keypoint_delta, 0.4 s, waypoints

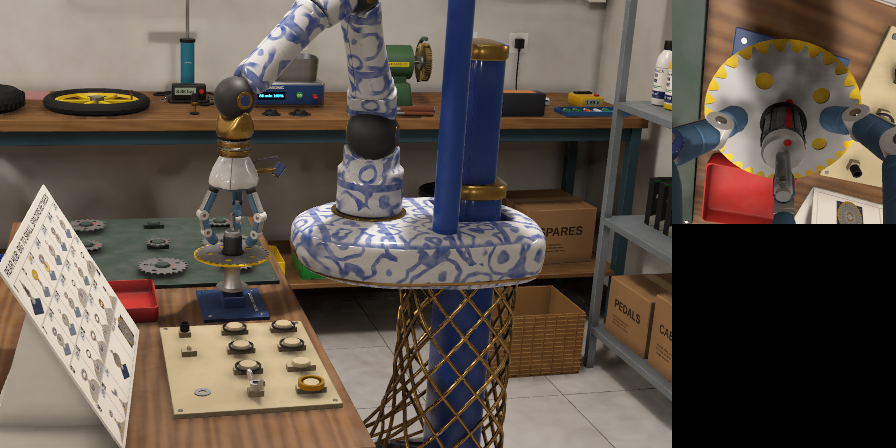R -165 557 1793, 0 100 -1, -3 -1 -100, 60, tips 0 -38 147, 33 19 147, -33 19 147. Base. Camera 689, 1 28 96, 100 -4 0

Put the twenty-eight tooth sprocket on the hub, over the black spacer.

R499440506502500552499500447t500472499i525514499m475514499 B500500500
